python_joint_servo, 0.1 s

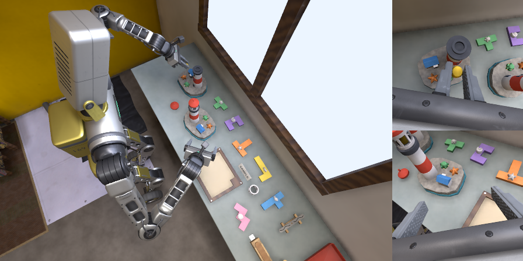R joints 1 42 -5 131 -117 71 -18, 398 -170 188, 46 58 -67, 79 -62 0, 110. L joints 84 75 -91 124 -120 56 44, 468 271 227, 58 -15 -80, -24 -97 1, 19. Torso joints 438. Base. Camera 253 -471 1175, 13 36 -92, 94 -34 0
right.servo_j([0.017, 0.736, -0.085, 2.278, -2.037, 1.243, -0.312])
right.gripper.move(0.110)
left.servo_j([1.462, 1.318, -1.592, 2.167, -2.089, 0.969, 0.761])
left.gripper.move(0.019)
torso.move(0.438)
base.move(0.000, 0.000, 0.000)

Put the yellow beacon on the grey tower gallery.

right.servo_j([0.018, 0.736, -0.085, 2.278, -2.037, 1.242, -0.313])
left.servo_j([1.460, 1.295, -1.591, 2.142, -2.087, 0.967, 0.756])
left.gripper.move(0.013)
